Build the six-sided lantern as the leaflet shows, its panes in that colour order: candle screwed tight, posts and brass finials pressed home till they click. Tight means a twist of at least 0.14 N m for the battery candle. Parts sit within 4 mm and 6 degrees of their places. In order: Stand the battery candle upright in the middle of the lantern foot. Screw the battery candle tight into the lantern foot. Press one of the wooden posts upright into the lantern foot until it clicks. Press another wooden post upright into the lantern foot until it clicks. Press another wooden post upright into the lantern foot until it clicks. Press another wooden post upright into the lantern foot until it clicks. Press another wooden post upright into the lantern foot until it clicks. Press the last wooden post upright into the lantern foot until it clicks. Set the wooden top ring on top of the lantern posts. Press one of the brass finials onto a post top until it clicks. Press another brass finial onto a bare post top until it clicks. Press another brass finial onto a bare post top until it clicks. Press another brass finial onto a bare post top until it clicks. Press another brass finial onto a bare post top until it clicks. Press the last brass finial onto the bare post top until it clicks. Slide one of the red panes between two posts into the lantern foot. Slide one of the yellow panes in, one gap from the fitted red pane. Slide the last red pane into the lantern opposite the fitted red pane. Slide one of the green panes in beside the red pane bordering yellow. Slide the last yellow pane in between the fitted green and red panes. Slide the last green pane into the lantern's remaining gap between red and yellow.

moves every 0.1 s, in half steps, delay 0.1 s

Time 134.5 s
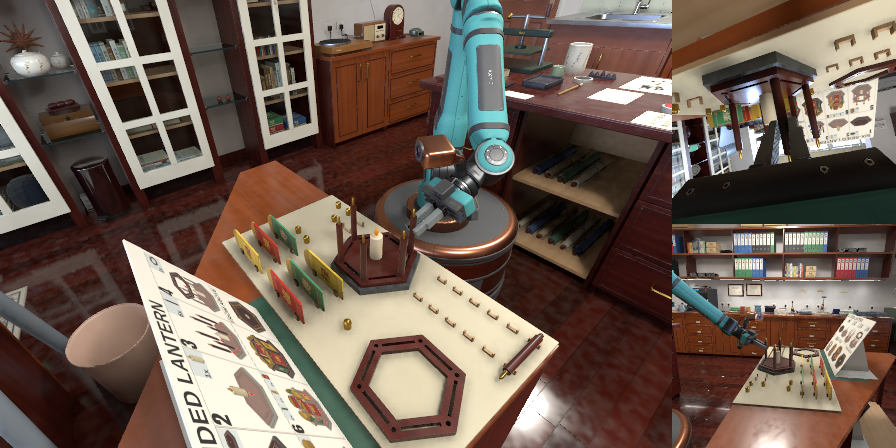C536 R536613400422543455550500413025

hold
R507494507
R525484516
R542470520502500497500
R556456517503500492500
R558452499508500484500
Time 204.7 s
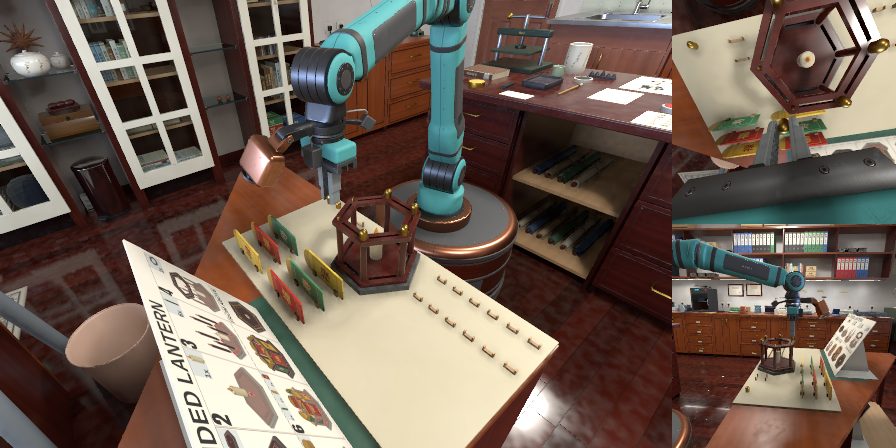C536 R495591397499600500564501423015

R508522495
R503512499
hold
R501500503
hold
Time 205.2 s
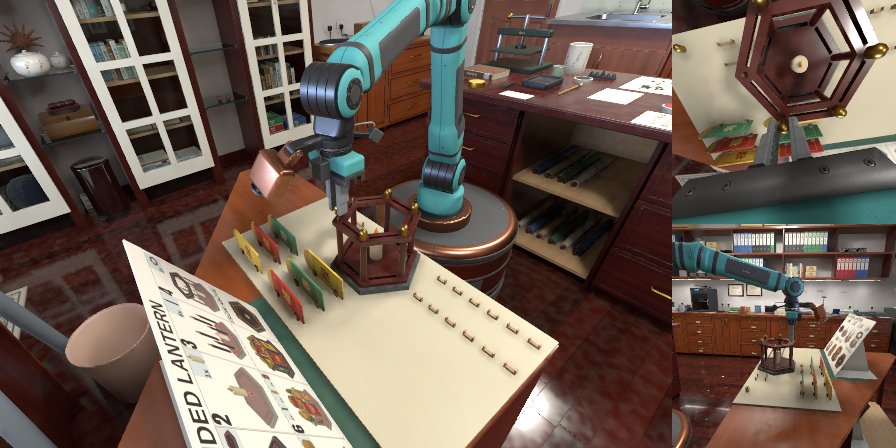C536 R497596395499600500564500423015

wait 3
R501496503
hold
hold
R501500503
R501502503
R501506503
R501508503
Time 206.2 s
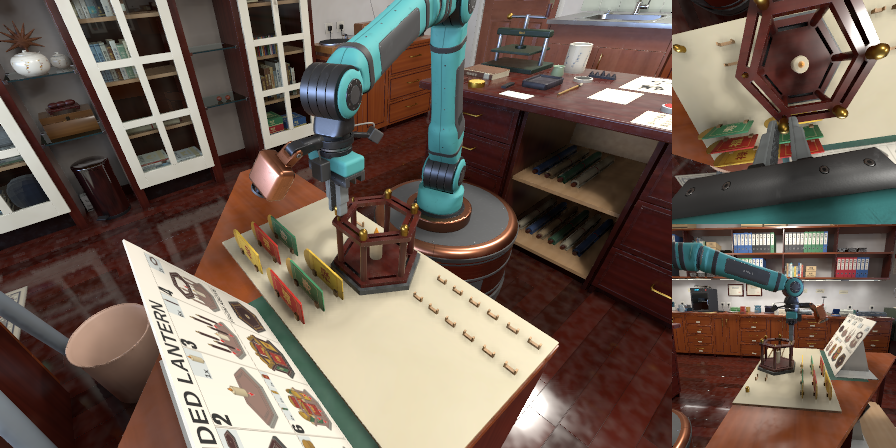C536 R497596396500600500564500423015

R501510503
R502510501
R502510501
R502508501
hold
